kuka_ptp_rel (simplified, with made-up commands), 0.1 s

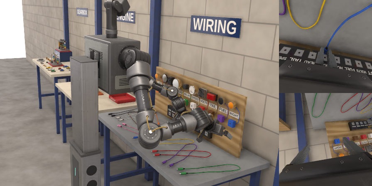R joints -18 37 33 115 -58 -20 52, 448 -474 232, 80 22 -57, -27 96 0, 110. L joints 52 -1 -77 51 -38 -51 106, 629 1 65, 47 0 -88, 2 100 1, 12. Torso joints 936. Base. Camera -671 -1568 865, 48 83 -27, 87 -49 3

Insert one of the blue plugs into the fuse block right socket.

L: PTP_REL {A1 0.32, A2 0.04, A3 -0.21, A4 -0.32, A5 0.55, A6 0.31, A7 -0.44}
L: GRIP(0.5)
